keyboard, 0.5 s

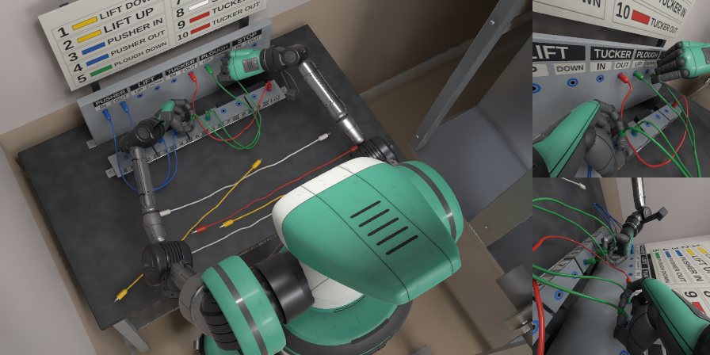R -18 1350 911, -44 73 52, -86 -17 -48, 1, tips 16 35 105, 21 57 108, 7 45 62, -10 43 56, -22 42 50. L -107 1412 785, 73 67 13, 20 -4 -98, 1, tips 17 -35 106, 21 -57 109, 6 -45 62, -10 -44 55, -22 -42 50. Base. Camera 1492, 6 91 40, 100 -7 0

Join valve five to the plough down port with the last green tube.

R> a3 f1 w6 k1 e5 x1 L> a1 f9 s1 k2 x1 thumb 0 1 1 middle 0 0 1 ring 0 1 1 little 1 0 1
